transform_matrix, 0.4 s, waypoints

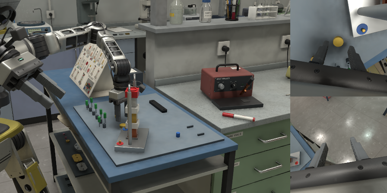R 459 -243 343, 77 14 -62, 18 -98 0, 55. L 377 308 59, 0 0 -100, -25 -97 0, 47. Base. Camera 903 -836 607, -33 88 -34, 94 35 0
right matrix: 0.608 0.176 0.774 0.459 0.112 -0.984 0.136 -0.243 0.786 0.004 -0.618 0.343; gripper: 0.055
left matrix: 0.969 -0.248 0.001 0.377 -0.248 -0.969 -0.002 0.308 0.002 0.001 -1.000 0.059; gripper: 0.047
base: 0.000 0.000 0.000

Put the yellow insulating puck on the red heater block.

right matrix: 0.608 0.176 0.774 0.459 0.112 -0.984 0.136 -0.244 0.786 0.004 -0.618 0.343
left matrix: 0.969 -0.248 0.001 0.376 -0.248 -0.969 -0.001 0.309 0.002 0.001 -1.000 0.026
